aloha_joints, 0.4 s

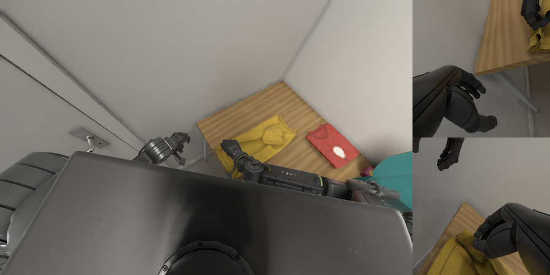R joints 28 45 -91 119 -33 -45 80, 344 -34 852, 30 22 -93, 74 56 37, 0, tips 14 37 103, 17 49 105, 4 47 105, -10 43 102, -23 44 92. L joints -23 33 -25 135 1 -65 29, 314 152 874, 0 0 -100, -97 24 0, 39, tips 13 -13 104, 18 -65 106, 3 -65 106, -11 -66 102, -23 -67 92. Torso joints 831. Base. Camera 110 11 1477, 40 7 -91, 18 -98 0
[-0.402, 0.581, -0.431, 2.349, 0.009, -1.126, 0.498, 0.49, 0.013, -0.013, 0.104, 0.018, -0.065, 0.106, 0.003, -0.065, 0.106, -0.011, -0.066, 0.102, -0.023, -0.067, 0.092, 0.485, 0.789, -1.593, 2.070, -0.581, -0.789, 1.401, 0.00, 0.014, 0.037, 0.103, 0.017, 0.049, 0.105, 0.004, 0.047, 0.105, -0.010, 0.043, 0.102, -0.023, 0.044, 0.092, 0.831, 0.000, 0.000, 0.000]

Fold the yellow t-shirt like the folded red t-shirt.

[-0.402, 0.581, -0.432, 2.349, 0.009, -1.126, 0.498, 0.48, 0.013, -0.014, 0.104, 0.018, -0.065, 0.106, 0.003, -0.065, 0.106, -0.011, -0.066, 0.102, -0.023, -0.066, 0.092, 0.370, 0.838, -1.549, 2.025, -0.878, -0.671, 1.578, 0.00, 0.014, 0.046, 0.099, 0.017, 0.042, 0.103, 0.004, 0.044, 0.104, -0.010, 0.043, 0.102, -0.023, 0.044, 0.092, 0.831, 0.000, 0.000, 0.000]
